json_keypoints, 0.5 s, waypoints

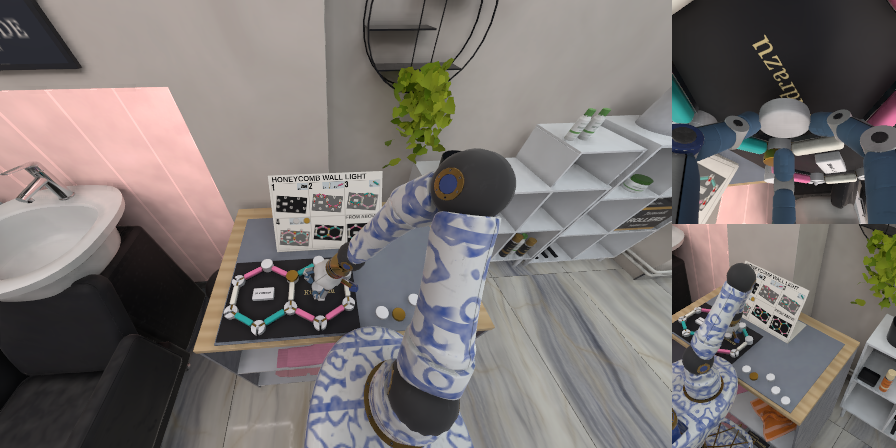R 390 188 59, 20 42 -88, -60 76 23, 35, tips 0 -29 146, 25 16 146, -15 9 143. Base. Head -4 47. Camera 20 145 749, 68 -5 -73, -7 -100 0
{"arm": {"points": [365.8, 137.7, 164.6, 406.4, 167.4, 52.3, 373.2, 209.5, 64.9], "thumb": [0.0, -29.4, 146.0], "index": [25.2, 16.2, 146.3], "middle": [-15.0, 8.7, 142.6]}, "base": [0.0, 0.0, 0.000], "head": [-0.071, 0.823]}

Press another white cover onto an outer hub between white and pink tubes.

{"arm": {"points": [364.9, 137.1, 161.3, 400.9, 171.9, 50.4, 376.6, 202.9, 59.6], "thumb": [0.0, -20.3, 142.9], "index": [16.9, 3.3, 142.0], "middle": [-14.5, 8.2, 142.1]}, "base": [-0.2, -0.6, 0.000], "head": [-0.073, 0.823]}
